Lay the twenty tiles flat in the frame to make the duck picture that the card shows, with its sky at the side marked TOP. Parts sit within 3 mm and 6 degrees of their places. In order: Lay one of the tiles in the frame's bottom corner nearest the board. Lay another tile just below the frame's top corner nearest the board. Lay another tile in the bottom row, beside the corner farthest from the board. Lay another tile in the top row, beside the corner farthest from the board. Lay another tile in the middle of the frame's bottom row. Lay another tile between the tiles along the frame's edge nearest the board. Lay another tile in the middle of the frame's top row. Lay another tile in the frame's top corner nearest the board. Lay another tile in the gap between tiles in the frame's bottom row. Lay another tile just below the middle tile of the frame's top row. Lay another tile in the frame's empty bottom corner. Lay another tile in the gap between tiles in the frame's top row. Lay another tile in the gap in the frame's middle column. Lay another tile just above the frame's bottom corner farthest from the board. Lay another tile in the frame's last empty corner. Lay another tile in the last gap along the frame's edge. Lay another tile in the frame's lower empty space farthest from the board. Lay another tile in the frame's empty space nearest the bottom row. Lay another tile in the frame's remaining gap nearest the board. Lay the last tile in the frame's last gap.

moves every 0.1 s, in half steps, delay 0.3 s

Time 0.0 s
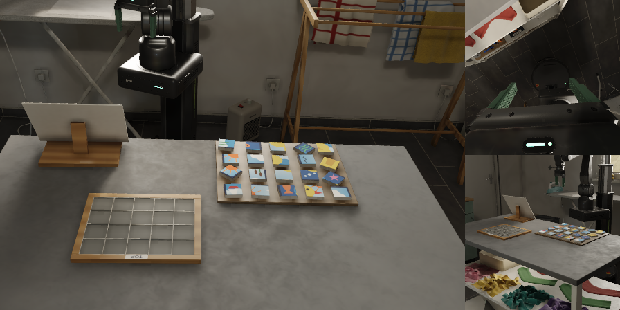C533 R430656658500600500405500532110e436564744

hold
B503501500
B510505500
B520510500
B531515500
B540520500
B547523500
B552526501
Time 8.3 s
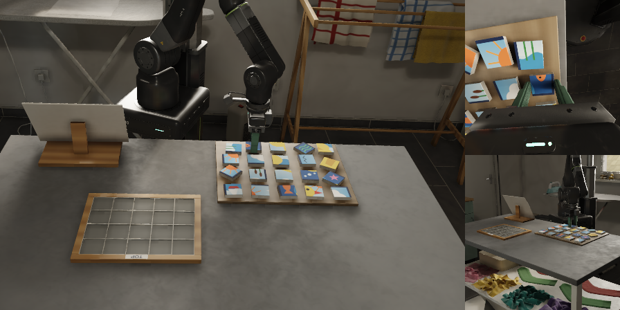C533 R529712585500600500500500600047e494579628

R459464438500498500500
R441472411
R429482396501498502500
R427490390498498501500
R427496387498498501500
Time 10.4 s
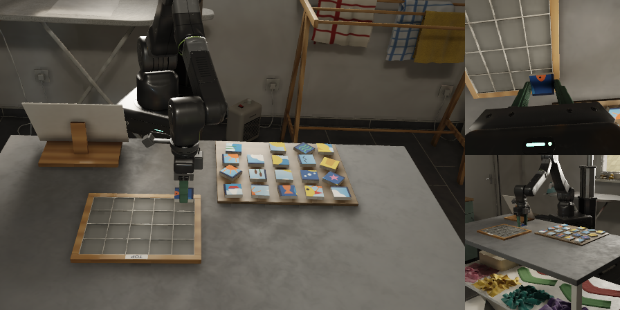C533 R482705511500600500495500600047e472594588

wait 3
R500512503
R501528504500498500500
R501530504
R500522503
R498516501
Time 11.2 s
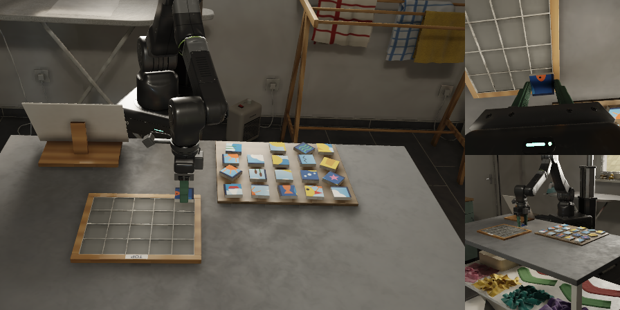C533 R482706512500600500495500600047e472595588

R498512501
hold
R500500503
hold
hold
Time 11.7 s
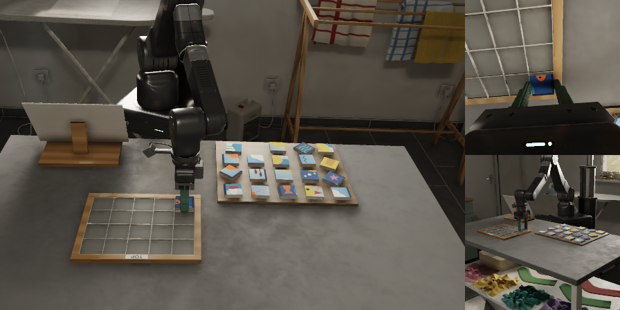C533 R483712512500600500494500600047e473598585

R500498503500500500510
R500498503500500500508
hold
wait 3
R498490501
R498474501
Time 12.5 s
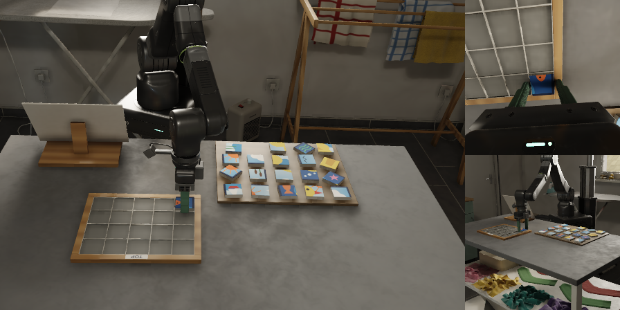C533 R483712512500600500494500600055e473598585

R503458508
R515452516
R536454530
R560462547
R578472561500502500500
R587482566
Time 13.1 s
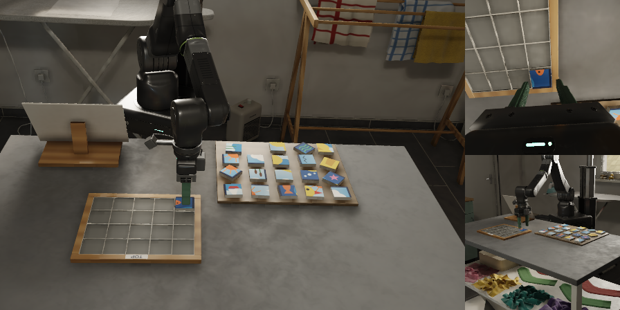C533 R484705513500600500494500600055e473594589

R588492568
R590498570
R590506570500502500500
R590512570
R580516564
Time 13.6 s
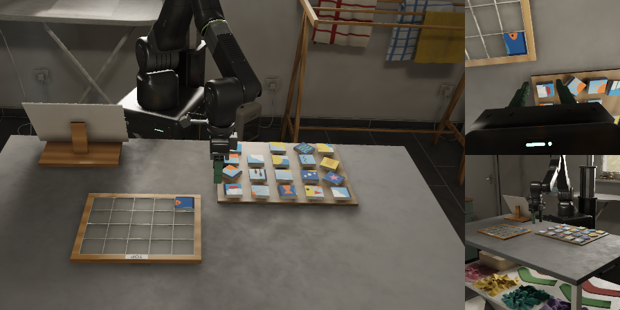C533 R505699528500600500495500600055e481587601

R566520552
R545520536
R523514520
R507508509
hold
